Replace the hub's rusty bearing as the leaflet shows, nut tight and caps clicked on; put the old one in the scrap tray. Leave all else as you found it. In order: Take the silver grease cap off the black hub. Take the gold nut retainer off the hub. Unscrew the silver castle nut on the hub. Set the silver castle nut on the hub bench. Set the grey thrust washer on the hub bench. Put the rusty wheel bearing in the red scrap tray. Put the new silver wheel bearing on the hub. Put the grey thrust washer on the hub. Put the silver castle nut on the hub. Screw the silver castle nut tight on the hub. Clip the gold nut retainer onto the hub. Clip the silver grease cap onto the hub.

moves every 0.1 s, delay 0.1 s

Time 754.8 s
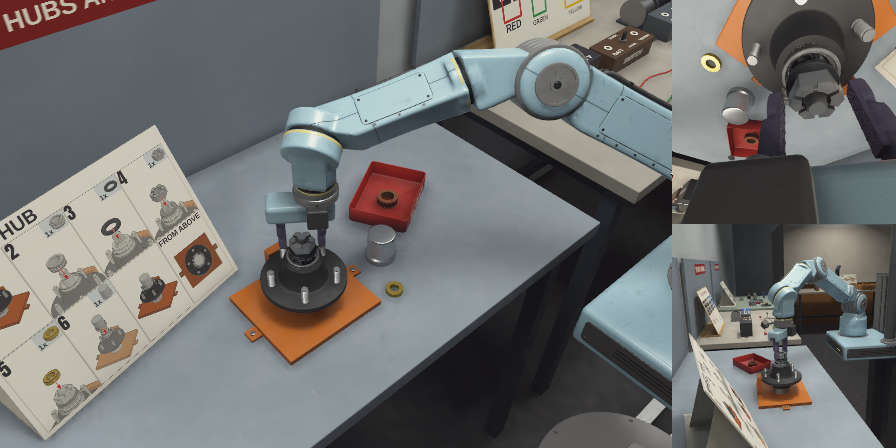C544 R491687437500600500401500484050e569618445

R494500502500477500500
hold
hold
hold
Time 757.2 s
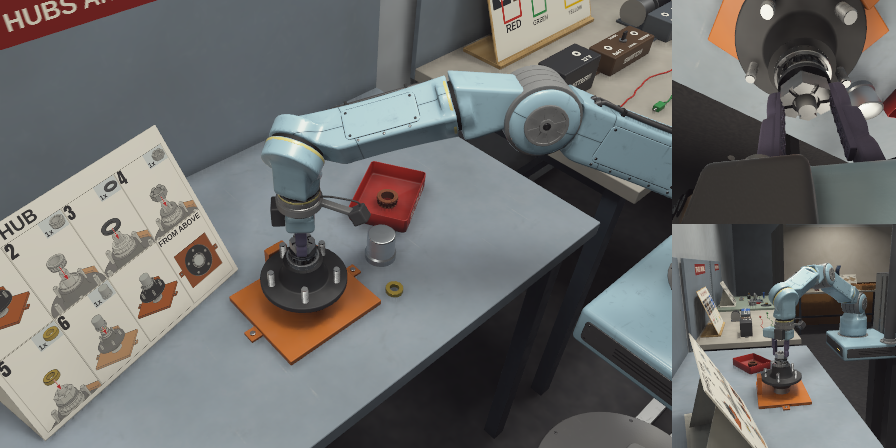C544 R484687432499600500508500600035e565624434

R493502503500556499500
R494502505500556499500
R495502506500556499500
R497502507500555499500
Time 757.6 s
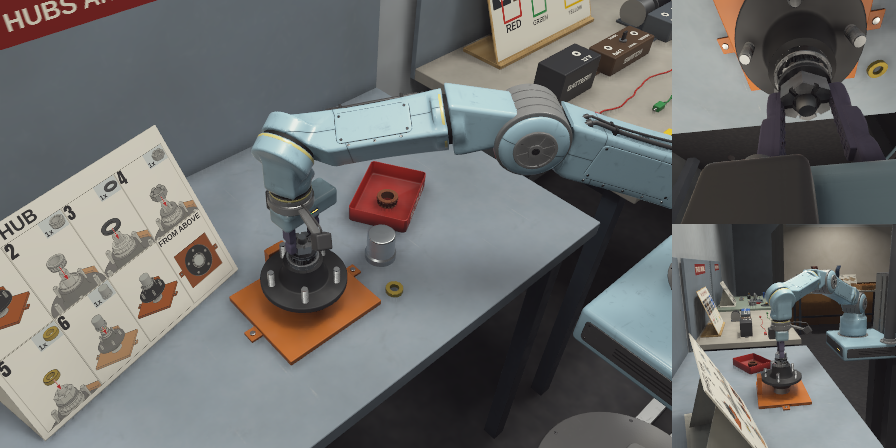C544 R481687434499600500579501561035e563630431

R498502507500554499500
R500502507500553499500
R501502507500552499500
R503502507499552499500
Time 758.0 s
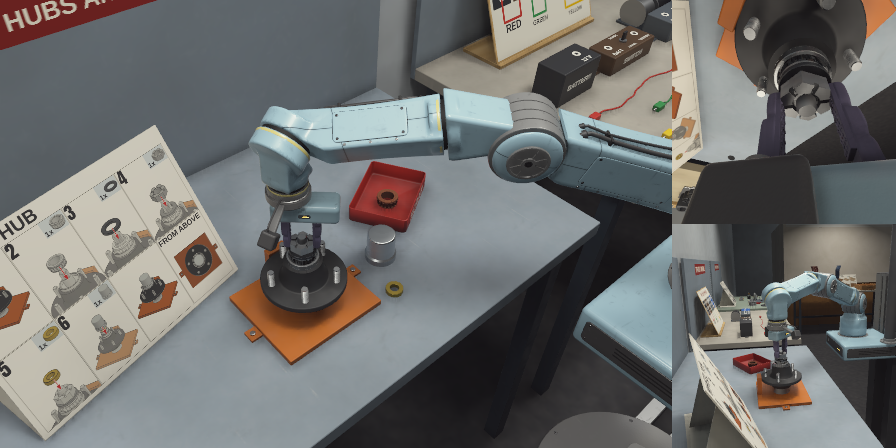C544 R480688437499600501599501485035e562633430

R504502506499550499500
R505502505500551499500
R506502504499551499500
R506502503499550499500
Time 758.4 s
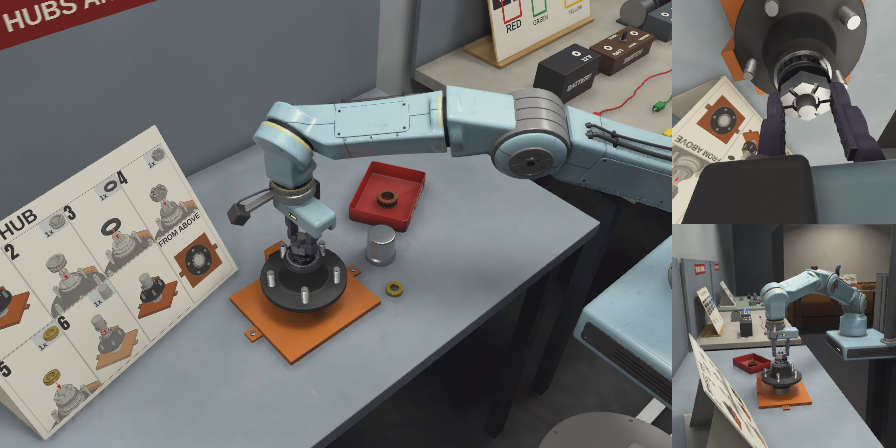C544 R482688440499600501561501421035e563630429

R506502502500546499500e504491497
R505502501500538499515e504493497
R503502500500522499500
R501502500499508499500
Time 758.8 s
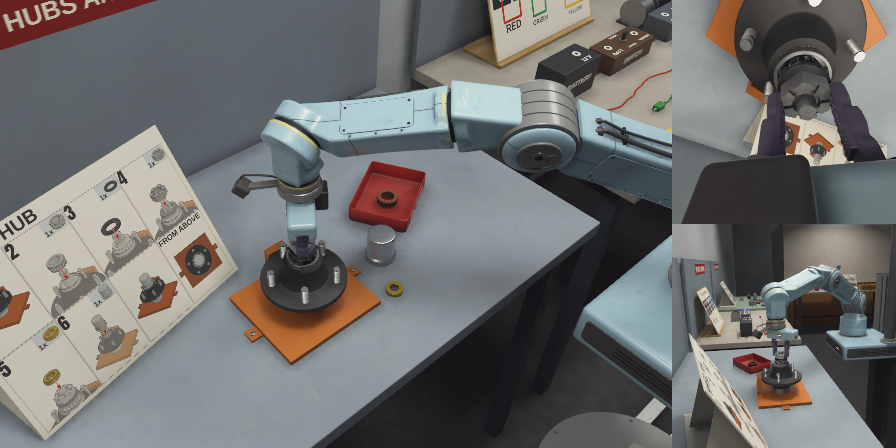C544 R484688441499600501504501400038e564626428

R500500499499501500500
R499500500500496500500
R496500502500481500500
R493500504500466500500
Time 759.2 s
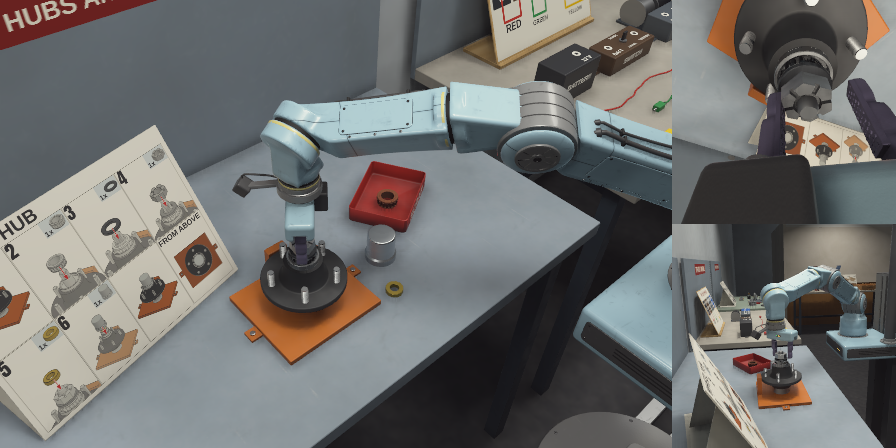C544 R484688441500600500506500400050e564626428

R491500502499457500500
R491500497499453500500
R492500494500452501500
R493500493500451501500
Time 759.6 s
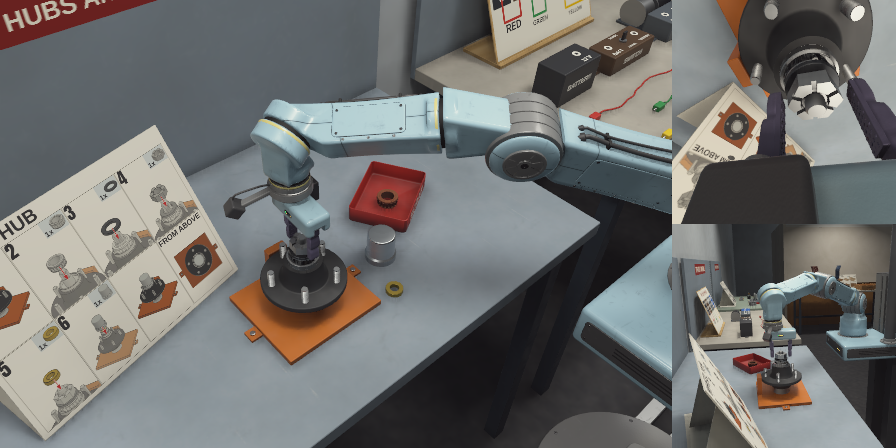C544 R481688441500600500566500425050e562633431

R495500491500451500500
R496500491500451500500
R498500489500449500500
R500500489500448500500
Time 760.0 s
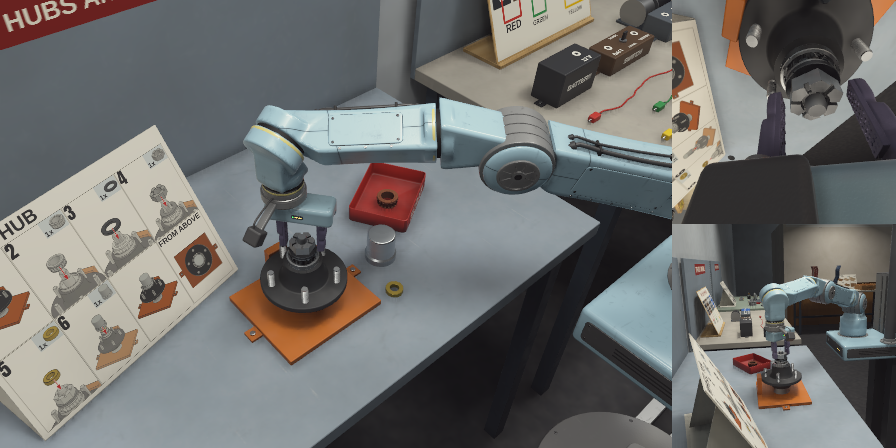C544 R479688437499600500599501489050e560639432

R503500489500446500500
R506499489500445500500
R507499490500445500500
R508500492499445500500
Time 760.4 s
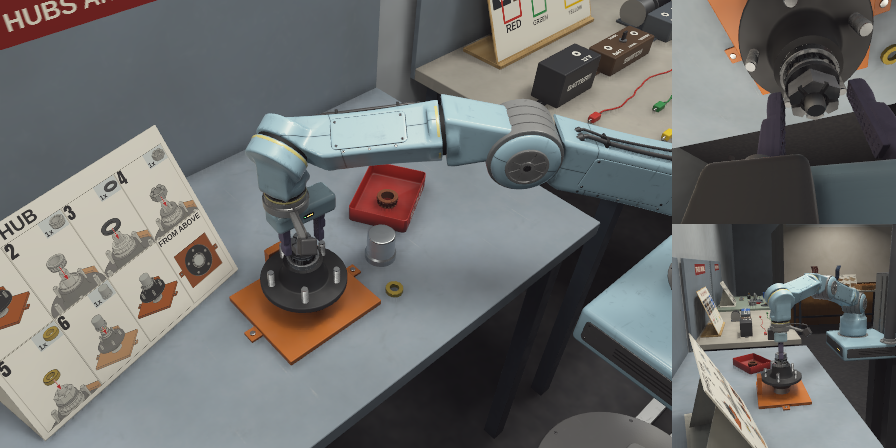C544 R480688432500600500576500565050e561635430

R511500495500444500500
R512499497500444500500
R512499498500444500500
R511500501499444500500
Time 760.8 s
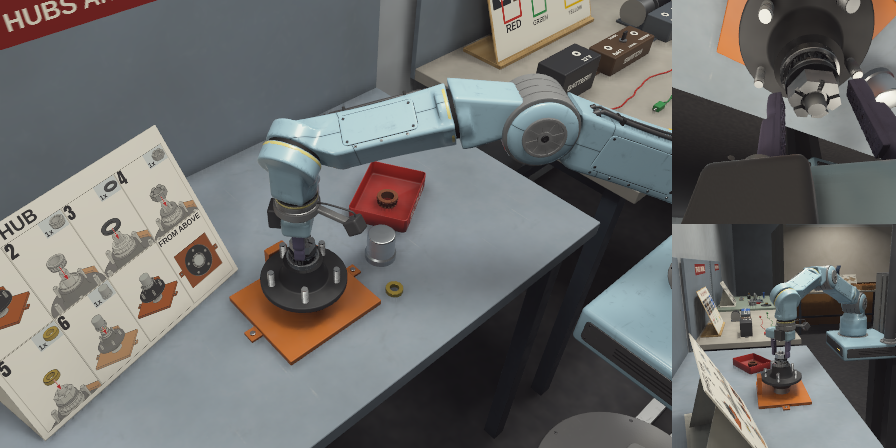C544 R485688430500600500502500600050e564626431

R511500504499445500500
R510500506500446501500
R509500508500446501500
R507499509499448500500
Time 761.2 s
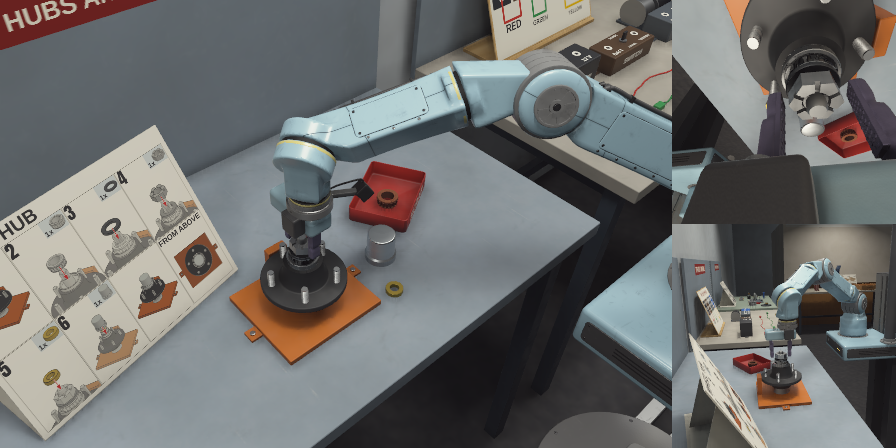C544 R489688432500600500428500569050e568619437

R504500510499449500500
R502500510500450500500
R501500511500451500500
R497500509500453500500
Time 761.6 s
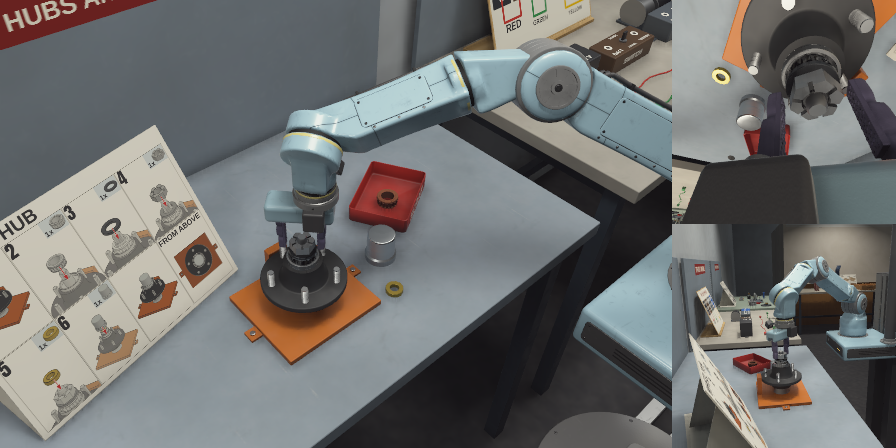C544 R491688436500600500400500500050e569618443

R492500507499458500500
R493500502499470500500
R496500501
R499500500500497501500
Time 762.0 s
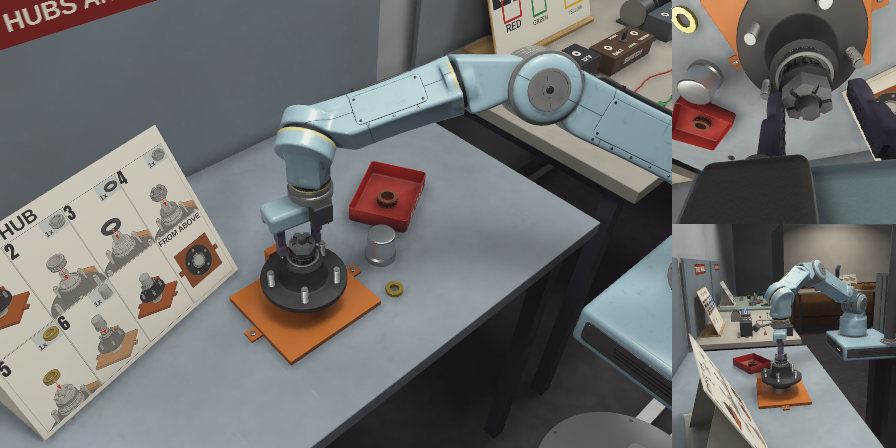C544 R489688438500600500414500450050e568621446

R499501500
hold
R499500500500501500460
R500500500500501500460
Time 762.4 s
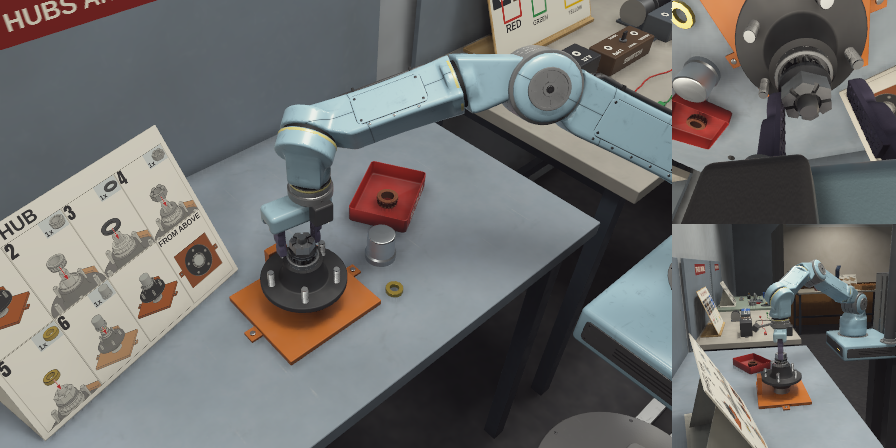C544 R489688439500600500414500449050e568621446

R499500500500500500460
R500500499500500500460
hold
hold
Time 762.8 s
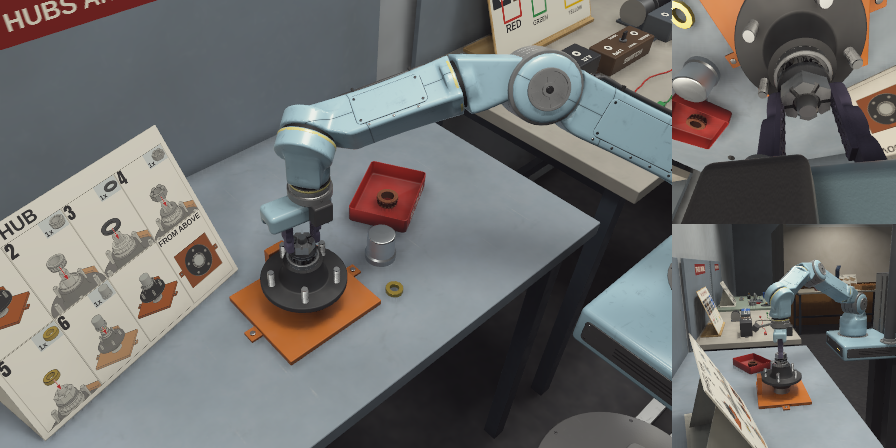C544 R488688438499600500414500449035e568621446

R500500500
R501501498500511500500
R502501496500527500500
R502501494500539499500
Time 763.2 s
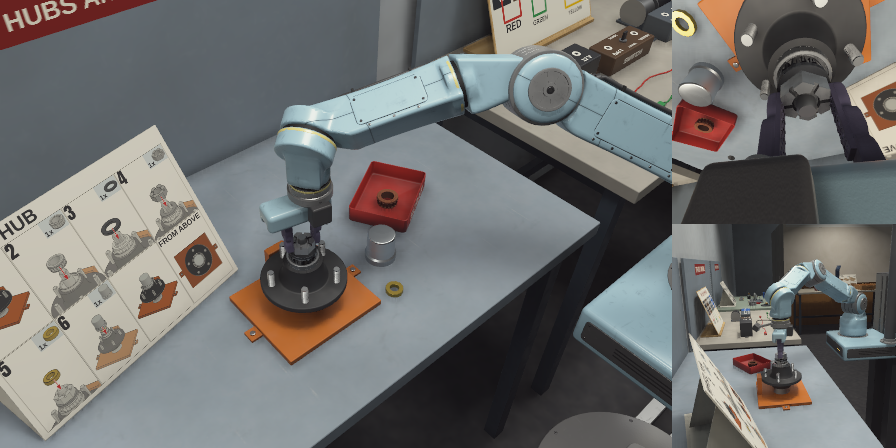C544 R489688438499600500409499460035e568621446

R501501493500545499500e500498494
R500501492500549499500e499499492
R499501492501550499500e498501489
R497501493501551499500e498503487
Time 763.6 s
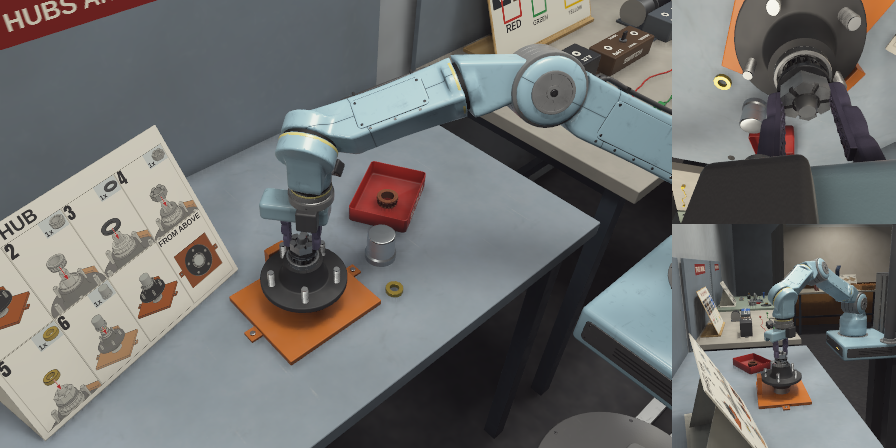C544 R489688435499600500404499527035e568620443

R496501494500552499500
R495501494500552499500
R494501495500554499500
R493501497500555499500
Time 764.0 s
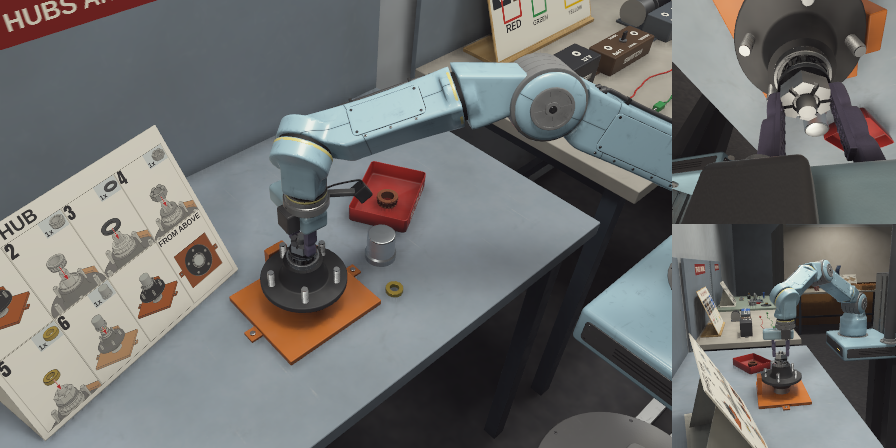C544 R487688432499600500451499587035e567621437

R492501498500556499500
R492501500500556499500
R493501502500556499500
R493501504500556499500
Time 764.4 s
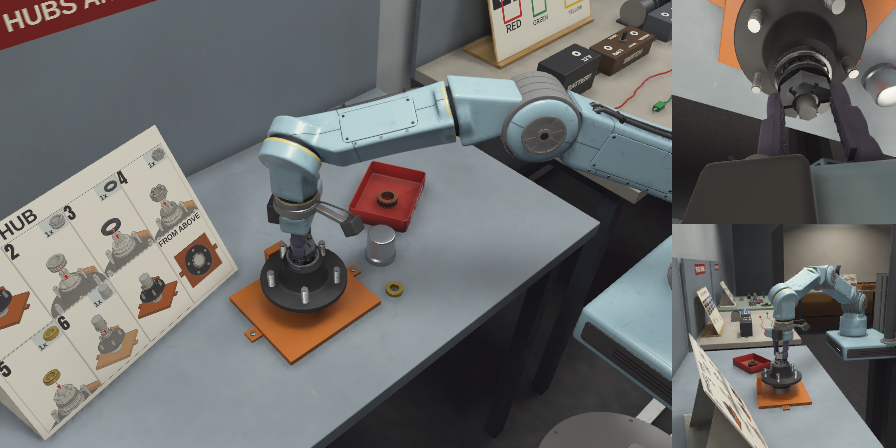C544 R483688432499600500532500595035e565625432

R494501505500557499500
R495501506500556499500
R497502507500555499500
R498502508499553499500
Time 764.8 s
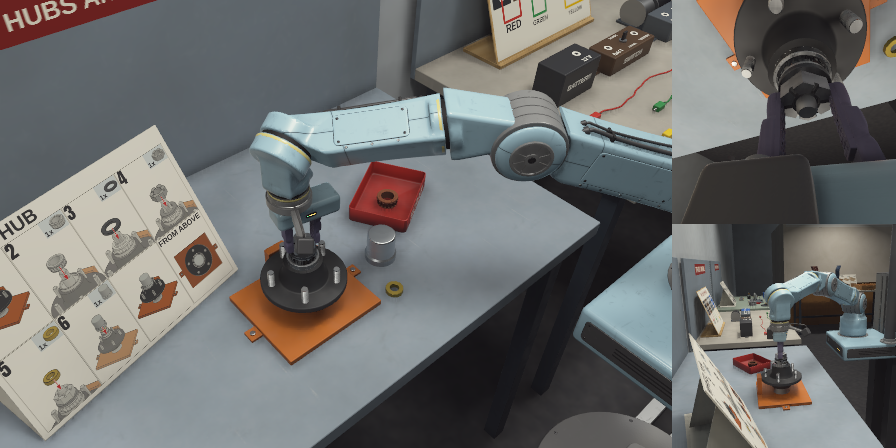C544 R481688435499600501592501539035e562631430

R500502508499552499500
R501502507500551499500
R503502507500551499500
R504502506500550499500
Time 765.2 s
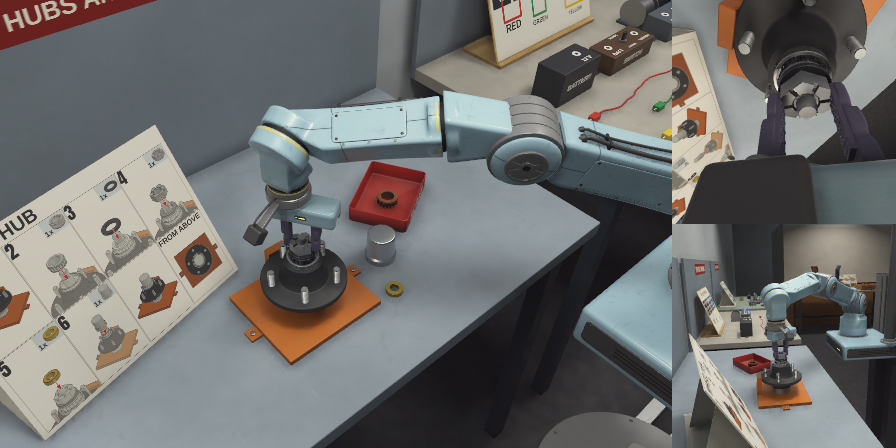C544 R481688438499600500593501463035e562633430

R505502505500550499500
R506502504500551499500
R507502503500550499500
R507502502500545499500
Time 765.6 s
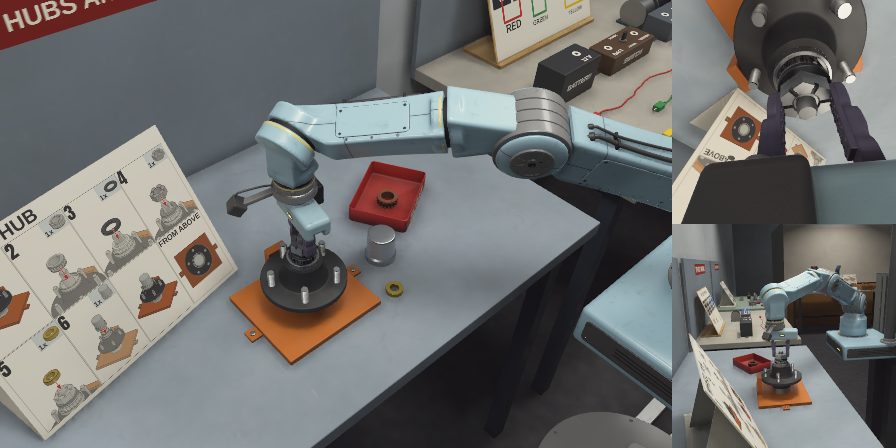C544 R483688440499600500541500409035e563630429

R505501501500535499515
R503501500500518499500
hold
hold
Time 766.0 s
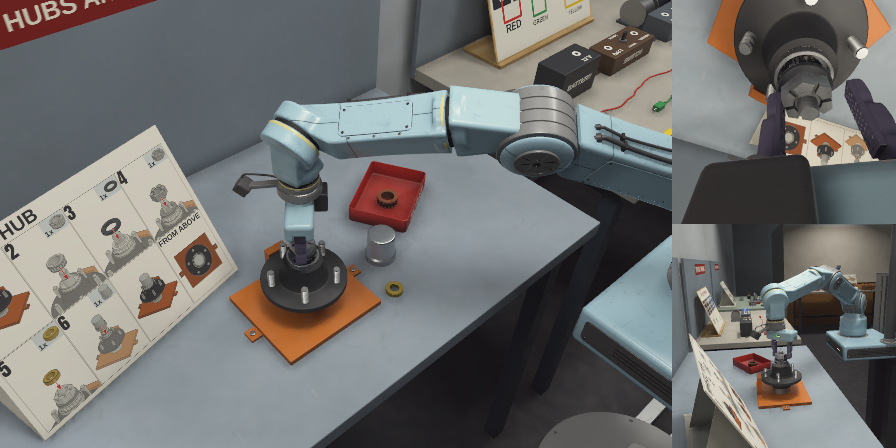C544 R485688441500600500501500400050e564627426

R499500500500493500500
R495500503500478500500
R492500504500464500500
R490501501499454500500
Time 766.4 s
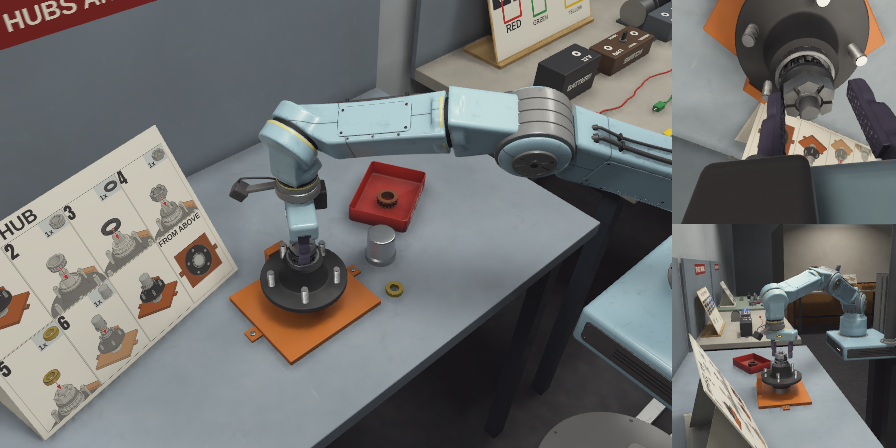C544 R483688441500600500522500402050e564628427

R491500497499450500500
R492500493500449500500
R493500492500449501500
R495500490499450500500
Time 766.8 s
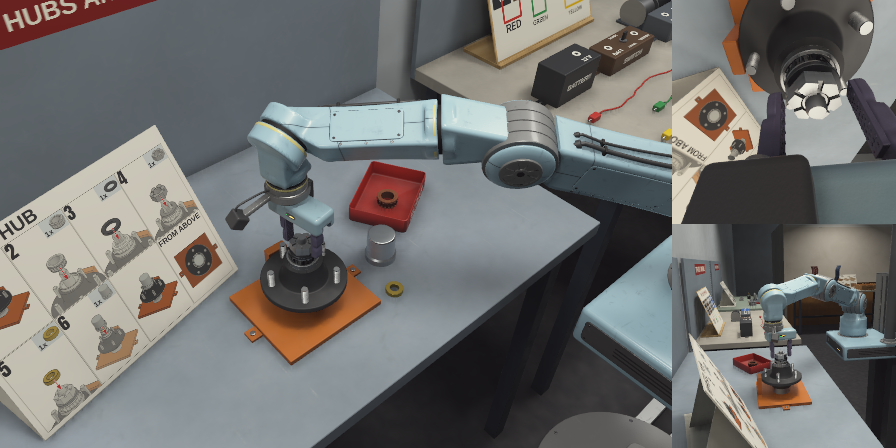C544 R480688440500600500582500443050e561636431

R497500490500449500500
R499501489500448500500
R502499488500448500500
R504500489500446500500
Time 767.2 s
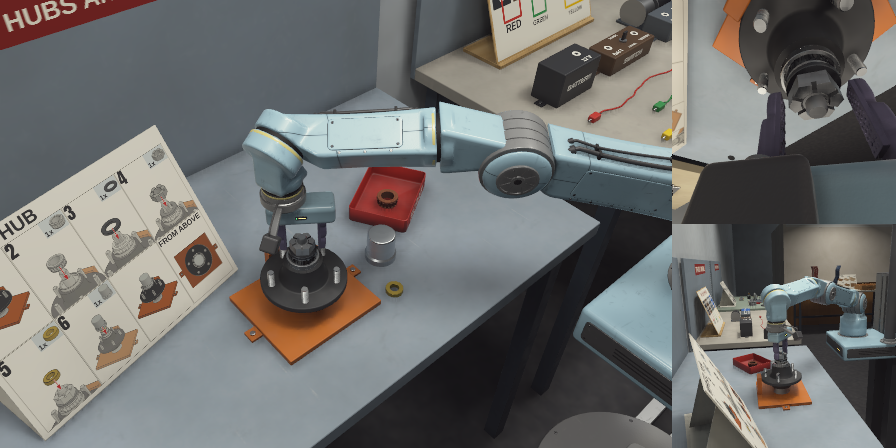C544 R479688435500600500599500516050e560640430

R506500490500444500500
R508499491499444500500
R509499493499444500500
R511500495500445500500
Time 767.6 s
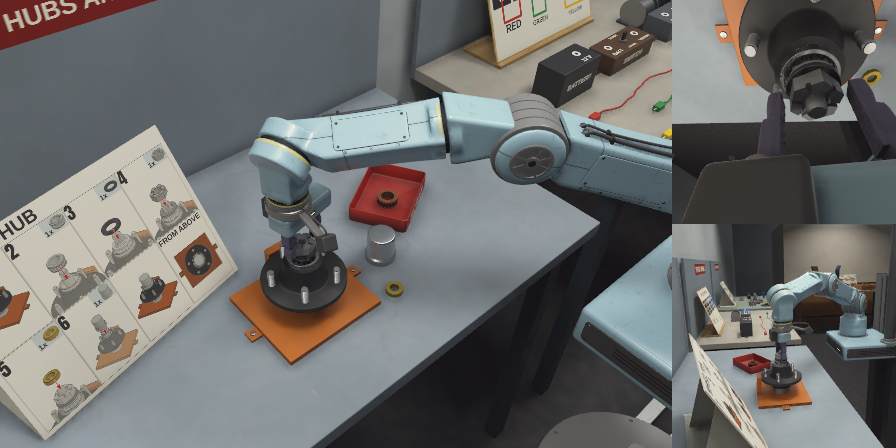C544 R481688431500600500554500584050e562632429

R512500497500445501500
R512499500500444500500e509480514
R512499503500444500500e508484516
R510500505499445500500
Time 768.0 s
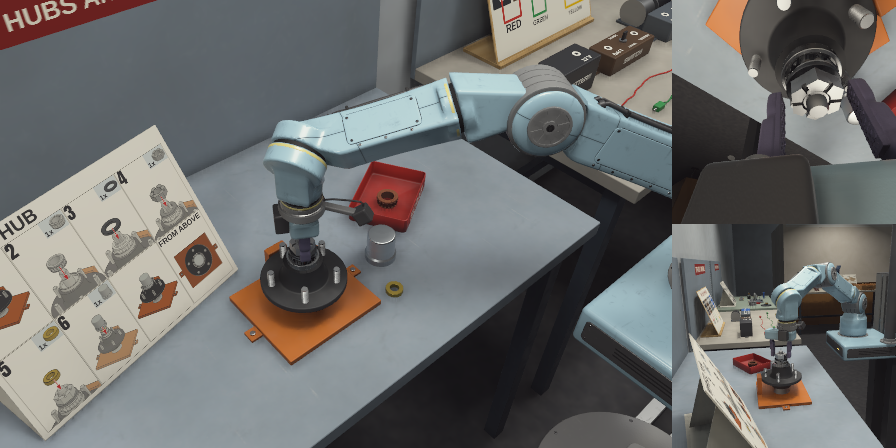C544 R486688430500600500473500596050e566623433

R509500506499446500500
R508499509500447501500
R506500510500448501500
R504500510500450500500
